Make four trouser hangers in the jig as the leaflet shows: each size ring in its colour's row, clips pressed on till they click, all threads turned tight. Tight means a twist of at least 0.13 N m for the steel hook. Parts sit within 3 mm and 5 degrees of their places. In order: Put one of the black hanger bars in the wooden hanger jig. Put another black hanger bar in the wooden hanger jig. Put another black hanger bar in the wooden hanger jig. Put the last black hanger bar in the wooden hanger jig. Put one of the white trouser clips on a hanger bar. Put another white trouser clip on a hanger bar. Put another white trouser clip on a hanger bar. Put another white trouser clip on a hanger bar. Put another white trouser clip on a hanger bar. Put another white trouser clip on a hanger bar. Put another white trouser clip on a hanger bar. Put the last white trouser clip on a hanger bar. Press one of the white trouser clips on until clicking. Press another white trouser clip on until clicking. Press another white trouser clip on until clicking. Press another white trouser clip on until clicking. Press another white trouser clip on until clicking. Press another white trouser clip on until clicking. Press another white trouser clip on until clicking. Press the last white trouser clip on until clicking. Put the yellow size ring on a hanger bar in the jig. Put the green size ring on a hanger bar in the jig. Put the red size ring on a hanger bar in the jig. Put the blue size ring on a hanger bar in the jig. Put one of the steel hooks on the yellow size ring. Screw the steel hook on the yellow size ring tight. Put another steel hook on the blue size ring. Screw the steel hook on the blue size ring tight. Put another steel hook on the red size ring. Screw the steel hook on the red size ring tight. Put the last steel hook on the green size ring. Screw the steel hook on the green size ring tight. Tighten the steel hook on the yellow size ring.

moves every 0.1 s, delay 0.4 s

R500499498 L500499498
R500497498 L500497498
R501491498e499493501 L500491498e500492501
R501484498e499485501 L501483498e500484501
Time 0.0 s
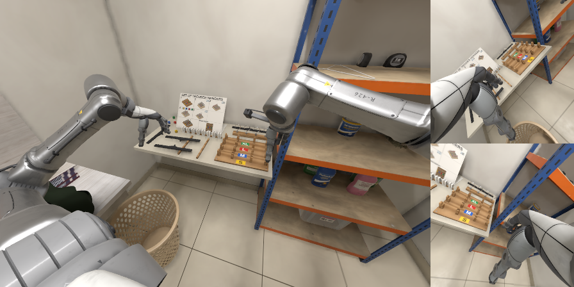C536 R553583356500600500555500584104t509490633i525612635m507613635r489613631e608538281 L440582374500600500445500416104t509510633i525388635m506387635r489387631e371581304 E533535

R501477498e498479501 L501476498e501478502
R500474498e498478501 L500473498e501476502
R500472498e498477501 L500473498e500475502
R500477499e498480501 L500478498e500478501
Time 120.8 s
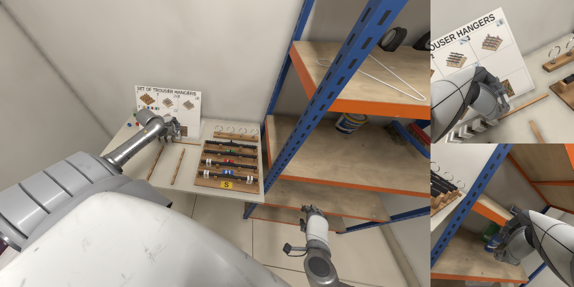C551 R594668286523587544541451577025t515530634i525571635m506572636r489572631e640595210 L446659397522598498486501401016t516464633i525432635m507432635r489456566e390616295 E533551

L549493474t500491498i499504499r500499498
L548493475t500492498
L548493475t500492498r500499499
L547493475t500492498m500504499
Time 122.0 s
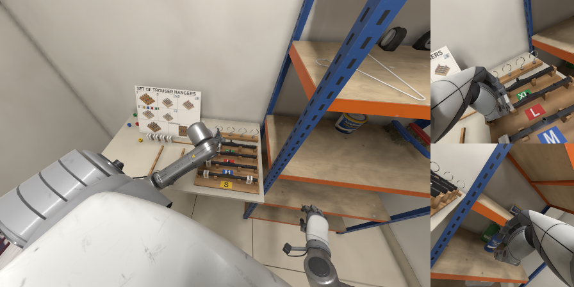C551 R594668286523587544541451577025t515530634i525571635m506572636r489572631e640595210 L506650366521598498486501401018t516466634i526432635m507432635r489453560e423637296 E533551

L545510476t500484495i499508498m500508497e534505495
L541513477t500485496e530503494
L533512482t500486496e523502495
L523509487t500487496i499507498e513500502
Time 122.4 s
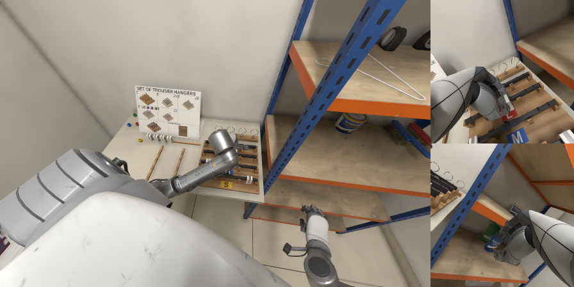C551 R594668286523587544541451577025t515530634i525571635m506572636r489572631e640595210 L527650355521598497485500401018t516466634i525432635m506433635r489453560e441641296 E533551

L511504493t499489497i499505499m500506498e505499505
L502501498t499491497i499504499m500505498
Lt499492498m500504499
Lt499494499i500503499m499503499
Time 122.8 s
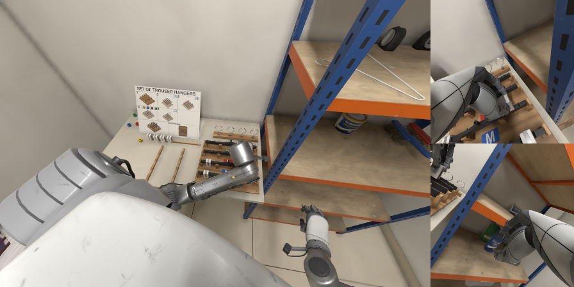C551 R594668286523587544541451577025t515530634i525571635m506572636r489572631e639595210 L544655347521598497485500401018t516466634i525432635m507433635r489453560e453643294 E533551

Lt499494498r500501501
Lt499494498i500502499
Lt499495499m500503499r500501502
Lt499493498m500504498
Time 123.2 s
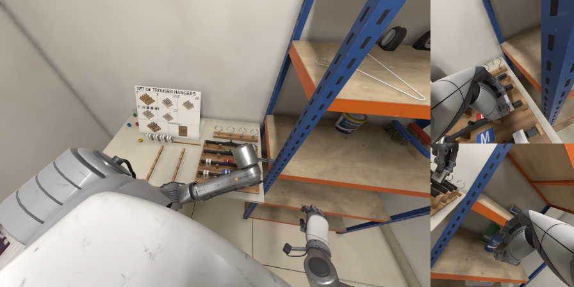C551 R594668286523587544541451577025t515530634i525571635m506572636r489572631e640595210 L546656346521598497485500401018t516467634i525432635m507432636r489453560e455643295 E533551

L497500500t499488497i499505499m500506498
L497500501t500484495i499507498m500508497
Lt500484495r500499499
L498499500t499486496r500499498
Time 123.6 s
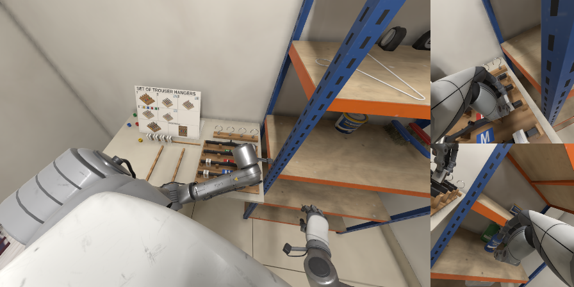C551 R594668286523587544541451577025t515530634i525571635m506572636r489572631e640595210 L546656346521598497485500401019t516467634i526432635m507432636r489454562e455643295 E533551

Lt499487496m499507497
Lt499488496i499506498
L499500500501500499500t499489497i499505499m500506498
L499501501503502499500t499488497
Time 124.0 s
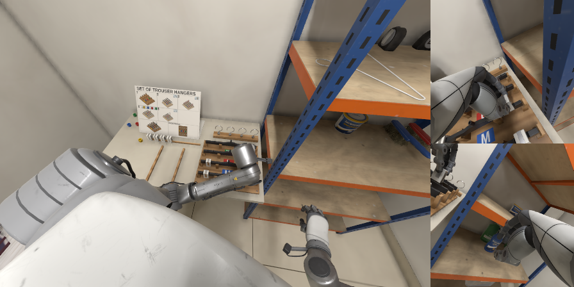C551 R594668286523587544541451577025t515530634i525571635m506572636r489572631e640595210 L545656346521598497485500401018t516466634i525432635m507433635r489454562e454643295 E533551

L499504501503502500500t499486496i499506498m500507497
L499508500t499487496m499507497
L499512500t498490497i500505499m499505498
L499515500t498491497i500504499
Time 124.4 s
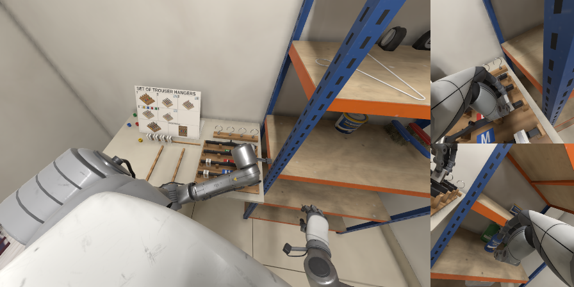C551 R594668286523587544541451577025t515530634i525571635m506572636r489572631e640595210 L545656347522598498485501401018t516466634i525432635m507433635r489453560e454643294 E533551

L499516499t498489497i500505499m500506498
L499515499t498489497i499504499m500505498
L499512499t498489497
L499509500t498490498
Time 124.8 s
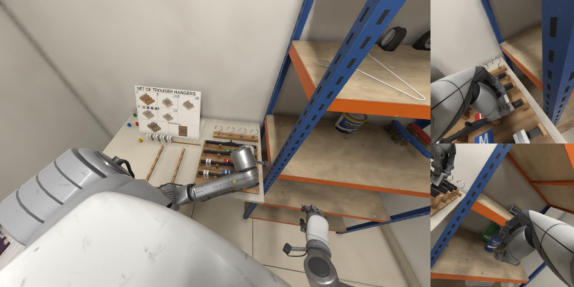C551 R594668286523587544541451577025t515530634i525571635m506572636r489572631e640595210 L545661347522598499483503401018t516466634i526432635m507433635r489453560e452643294 E533551

L499505500t498491498
Lt498491498
Lt498493498i500503499m500504499
Lt498495498i500502499m500503499
